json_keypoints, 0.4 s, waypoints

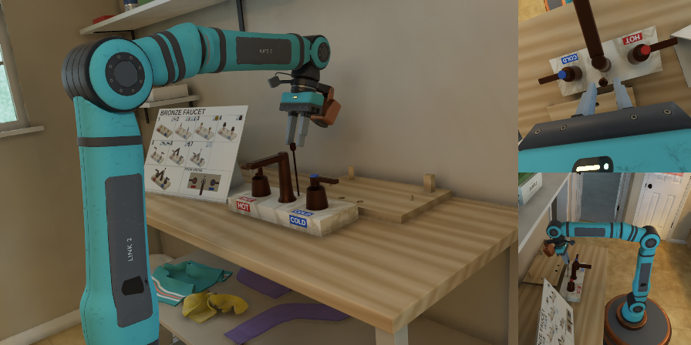R 593 110 183, -34 -1 -94, -2 100 0, 30. Base. Camera -113 -763 382, 54 81 -23, 81 -58 -11
{"arm": {"points": [633.5, 111.0, 296.3, 593.8, 85.1, 183.2, 592.5, 135.5, 183.4]}, "base": [0.0, 0.0, 0.000]}

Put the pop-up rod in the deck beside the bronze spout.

{"arm": {"points": [652.3, 111.0, 325.2, 612.6, 85.2, 212.1, 611.3, 135.5, 212.3]}, "base": [0.1, 0.0, 0.000]}
